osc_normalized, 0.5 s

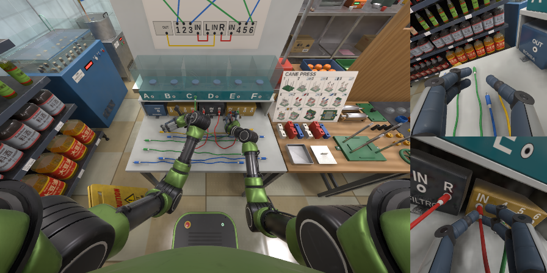R 710 -161 874, 98 -4 -18, 4 -91 42, 5, tips 0 -8 146, 12 20 147, -12 10 146. L 580 214 928, 2 91 -41, 91 -18 -37, 26, tips 0 22 145, 12 -21 147, -12 -21 147. Base. Head 0 55. Camera 105 -1 1503, 57 0 -82, 0 -100 0

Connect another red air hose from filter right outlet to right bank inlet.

[0.115, -0.009, -0.001, -0.009, 0.007, -0.014, 1.00, 0.000, 0.000, 0.000, 0.000, 0.000, 0.000, 0.000, 0.000, 0.000, -0.003, 0.001, 0.002, 0.000, 0.000, 0.000, 0.60, 0.000, 0.000, 0.000, 0.000, 0.000, 0.000, 0.000, 0.000, 0.000, -0.002, 0.000, -0.001, 0.000, 0.000]
